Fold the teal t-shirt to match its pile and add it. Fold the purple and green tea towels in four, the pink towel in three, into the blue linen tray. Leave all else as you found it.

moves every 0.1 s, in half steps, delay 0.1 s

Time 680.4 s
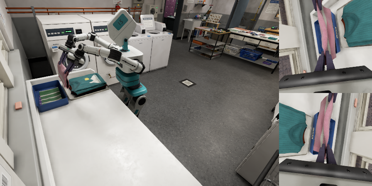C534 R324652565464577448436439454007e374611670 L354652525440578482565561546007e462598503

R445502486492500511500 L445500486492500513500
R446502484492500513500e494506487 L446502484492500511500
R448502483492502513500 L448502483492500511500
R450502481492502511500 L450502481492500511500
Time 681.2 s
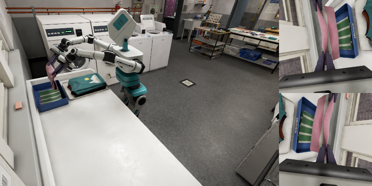C534 R300653557452565441446425461007e370616662 L330653517428564474554575538007e450605509

R455518474490500513500 L455518476492500513500
R457524474492502513500 L457524474490500513500
R459528472492502513500 L459530472490500511500e482526514
R459532472490500513500 L460532470492500511500
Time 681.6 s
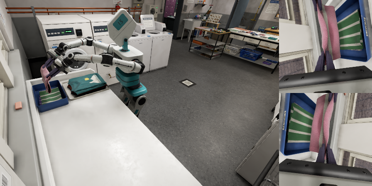C534 R292657551448558438452419466007e368621657 L321657512423557471548581534007e445611511

R460536470490500511500 L460534470492500513500
R462536470492500511500 L464536471492500513500
R471530474494500511500 L471530474492500511500
R480520481495500509500 L480520481495500507500
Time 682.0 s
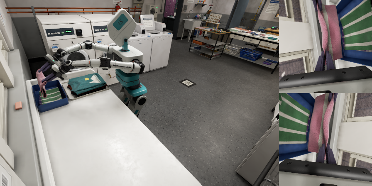C534 R282666544443549434459413471007e366628649 L312666504419549468540587529007e441619514

R489510490 L489510490
L496502497
hold
L502498500498500502500
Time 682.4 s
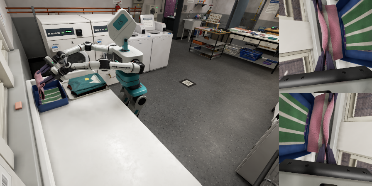C534 R280668542442546433462412472007e366631646 L310668503418546467539588528007e439623515

hold
hold
hold
hold
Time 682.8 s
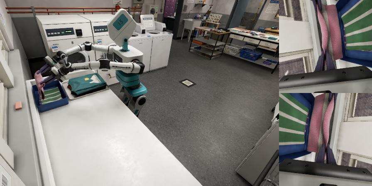C534 R280668542442546433462412472007e366631646 L310668503417546467538588527007e439623515

R500498502
L498496498
hold
hold
